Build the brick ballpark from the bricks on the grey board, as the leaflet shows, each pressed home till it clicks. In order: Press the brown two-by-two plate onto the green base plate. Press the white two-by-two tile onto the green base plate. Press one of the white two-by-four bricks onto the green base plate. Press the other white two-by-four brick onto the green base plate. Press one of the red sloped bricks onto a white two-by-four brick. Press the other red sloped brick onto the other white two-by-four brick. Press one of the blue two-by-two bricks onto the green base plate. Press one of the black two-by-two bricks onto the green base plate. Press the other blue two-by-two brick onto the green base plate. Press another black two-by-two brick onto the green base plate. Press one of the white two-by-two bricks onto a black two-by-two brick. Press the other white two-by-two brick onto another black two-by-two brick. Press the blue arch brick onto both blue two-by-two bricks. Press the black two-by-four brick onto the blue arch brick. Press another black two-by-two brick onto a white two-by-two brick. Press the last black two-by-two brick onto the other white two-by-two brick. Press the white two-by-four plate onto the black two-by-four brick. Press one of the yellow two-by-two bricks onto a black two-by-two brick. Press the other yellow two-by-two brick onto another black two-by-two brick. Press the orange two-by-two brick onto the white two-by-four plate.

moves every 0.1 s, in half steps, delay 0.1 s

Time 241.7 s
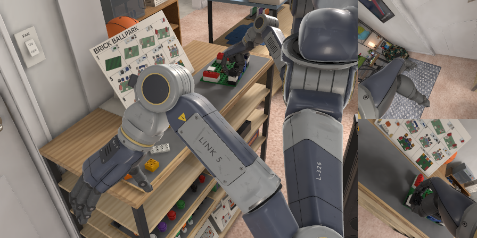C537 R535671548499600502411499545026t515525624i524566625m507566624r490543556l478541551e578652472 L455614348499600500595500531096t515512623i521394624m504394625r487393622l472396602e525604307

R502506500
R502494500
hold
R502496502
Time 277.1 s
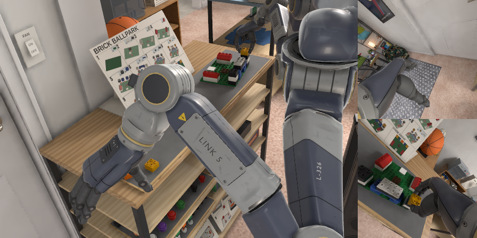C537 R552665584500600501411499546026t516524624i524565625m506565625r490543556l478542551e578645506 L455613348499600500595500530096t515512623i521394624m504394625r487393622l472396602e525604307

R502510500t501519495i499490498m499491497
R502502500t500507499i500497499m500497499
R502500500t500499500i500501500m500501500
Rt500498500i500502500m500502500
Rt500498500i500503500m500503500
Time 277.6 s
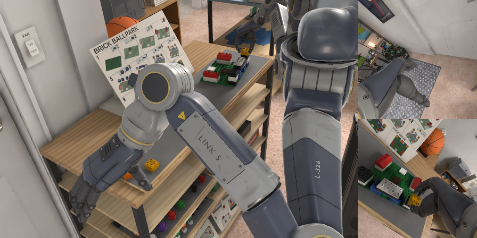C537 R552665584500600500411500546029t516523625i524566625m506566625r490543556l478542551e578645506 L455613349500600500595500530096t515512623i521394624m504394625r487393622l472396602e525604307

Rt500497500i500504500m500504500
Rt500491500i500512500m500511500r500498504l501498503
R502488500t500494500i500508500m500508500l500499502
R502468500t500492500i500511500m500511500r500498507l500499504
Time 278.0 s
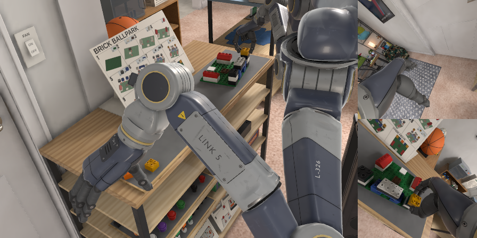C537 R552665584500600500411500546039t515518625i524572626m506572625r490543556l478542551e578645506 L455613349499600500595500531096t515512623i521394624m504394625r487393622l472396602e525604307

R495458489l500499502
R483464469500502500500l501498504
R467476446500504500500r500500502
R454482424r500500502l501499503
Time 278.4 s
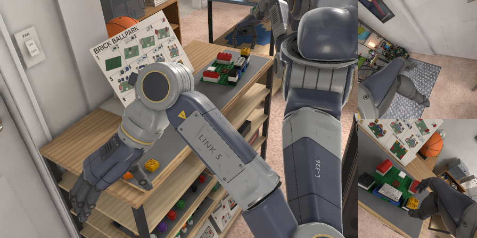C537 R551658581500600500412500547057t515511625i524582626m506583625r490541563l478540556e577645507 L455613349499600500595501530096t515512623i521394624m504394625r487393622l472396602e525604307

R445488412498502500500r500500502
R445492408498502500500l500500502
R445494408500502500500r500500501
R445496410500504502500
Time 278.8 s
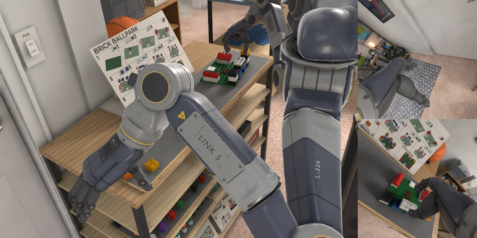C537 R539655563500600500413500549058t515510625i524583626m506583625r490540565l479539559e575650494 L455613349500600500595500531096t515512623i521394624m504394625r487393622l472396602e525604307

R445496410
R445498410498502500500
R443498410498502500500
R444500412
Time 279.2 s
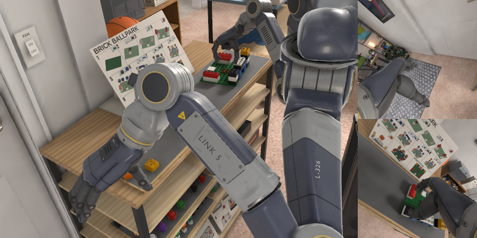C537 R527654543500600500414500551058t515510625i524583626m506583625r490540566l479539559e576652480 L455613349499600500595500531096t515512623i521394624m504394625r487393622l472396602e525604307

R445500412500502500500
R445500412500504500500
R445502410
R445502410498502500500
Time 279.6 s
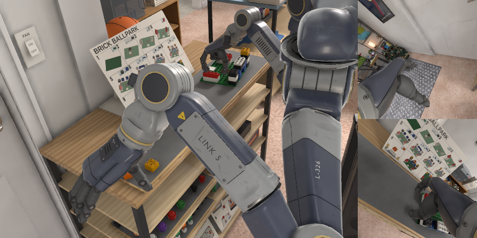C537 R514654523500600500415500553058t515510625i524583626m506583625r490540566l479539559e580652471 L455613349500600500595500530096t515512623i521394624m504394625r487393622l472396602e525604307

R445502412
R445502412500502502500
R445504412500504502500
R445506410
